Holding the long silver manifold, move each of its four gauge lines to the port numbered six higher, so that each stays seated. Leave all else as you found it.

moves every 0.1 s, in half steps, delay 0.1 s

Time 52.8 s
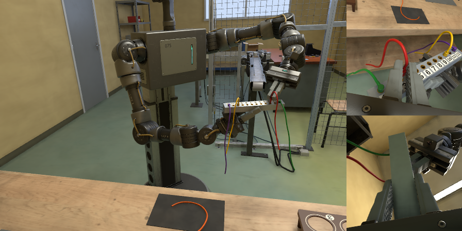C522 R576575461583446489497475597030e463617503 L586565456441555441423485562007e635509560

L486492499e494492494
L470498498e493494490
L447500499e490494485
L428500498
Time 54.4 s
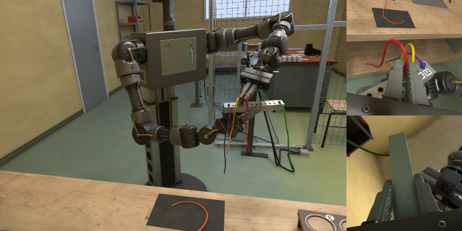C522 R576575461583446489496476597030e463617503 L560566456440554441424483562007e629508551

L500502500
L500506500
L499508503
L499510503
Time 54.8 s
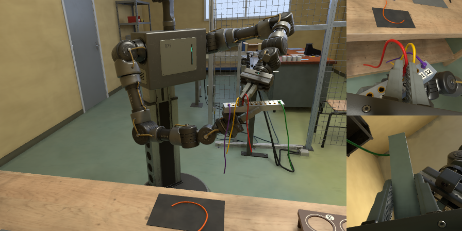C522 R576575461583446489496476597030e463617503 L560567456440554441424483562007e629509551

L500510504501500497500
L500512504
L499510503
L499508503
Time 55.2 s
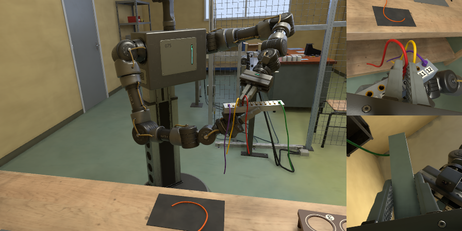C522 R576575461583446489496475597030e463617503 L560568456440554441423484562007e629509551

hold
hold
L500512504
L498518505
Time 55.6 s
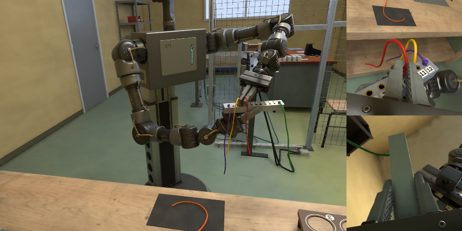C522 R576575461583445489496475597030e463617503 L560569456440554441423484562007e629510551

L499522507501500497500
L499524507
L500526509e497502495
L500528509
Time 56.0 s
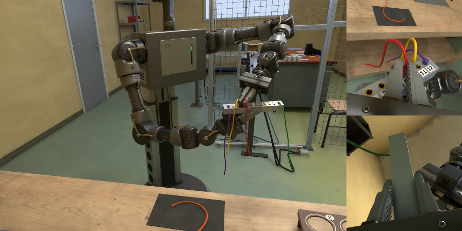C522 R576576461583445489496475597030e463617504 L560571457440553440423485562007e630511551

L499522507
hold
L500512504
L501504502
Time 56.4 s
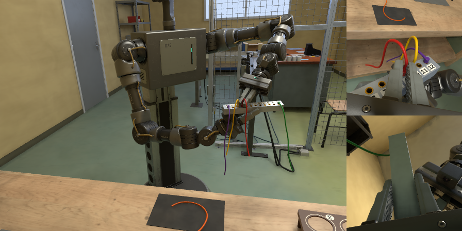C522 R576576461583445489496475597030e463617504 L560572457440553440423485562007e630511551

L502496499
L502492499503500501500
L501490497
L501492497
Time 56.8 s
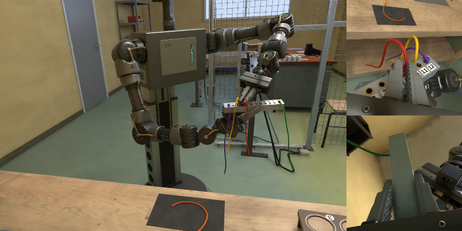C522 R576574461583445489496476597030e463616503 L560570457440554441424483562007e629510551

hold
L500494500
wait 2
L498500501500500500500
hold
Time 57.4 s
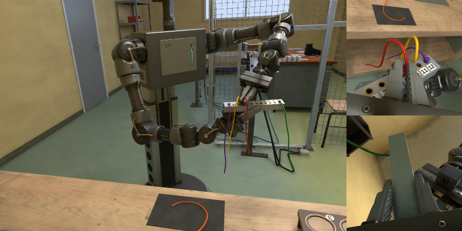C522 R576574461584446490496476597030e463616503 L560569457440554441424483562007e629509551

L498498501
hold
L500496500498500501510
L500496500498500501507
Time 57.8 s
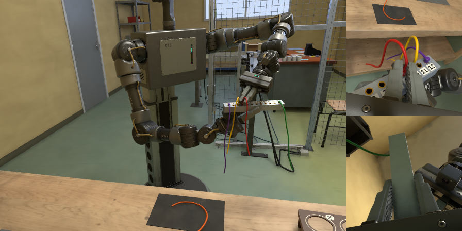C522 R576574461584446490497476597030e463616503 L560570457440554441424483562008e629509551

L500496500500500500500
hold
hold
L504494507
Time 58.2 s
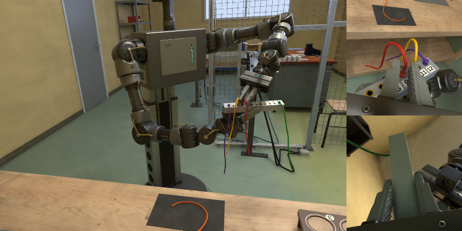C522 R576575461583446489496476597030e463616503 L560569457440554441424483562014e629509551

L514486513
L532476521500496500500
L548472526501490497500
L569476522505482493500
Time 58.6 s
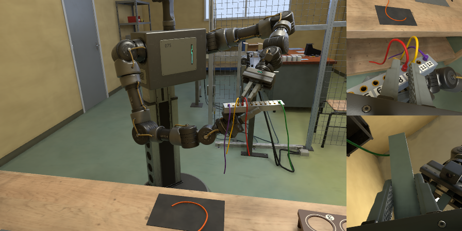C522 R576575461583446489496476597030e463616503 L565566460441554440422483561014e631507555

L587484514509476488500
L597490507513470486500e505460534
L598494504513468486500e498458526
L586502499510470485500
